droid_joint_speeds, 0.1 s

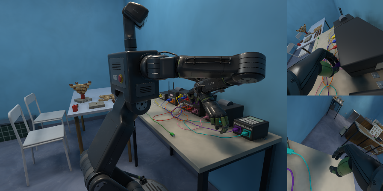R joints 90 59 -119 130 -111 110 7, 294 -351 96, 7 -10 -99, -35 -93 7, 28, tips 15 25 124, 24 68 125, 6 69 125, -10 40 66, -21 39 60. L joints 83 -14 -102 54 -110 114 -18, 500 -20 120, 15 7 -99, 4 -100 -7, 8, tips 14 -39 124, 23 -65 127, 5 -60 125, -10 -43 56, -22 -42 51. Torso joints 427. Base. Camera -351 -751 444, 48 84 -24, 86 -51 -5

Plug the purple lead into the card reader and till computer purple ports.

[0.00, 0.00, 0.00, 0.00, 0.00, 0.00, 0.00, 0.71, 0.000, 0.000, 0.000, 0.000, 0.000, 0.000, 0.000, 0.000, 0.000, 0.000, 0.000, 0.000, 0.000, 0.000, 0.000, 0.01, 0.01, -0.01, -0.02, 0.00, -0.01, -0.03, 1.00, 0.000, 0.000, 0.000, 0.000, 0.000, 0.000, 0.000, 0.000, 0.000, 0.000, 0.000, 0.000, 0.000, 0.000, 0.000, 0.000, 0.000, 0.000, 0.00]
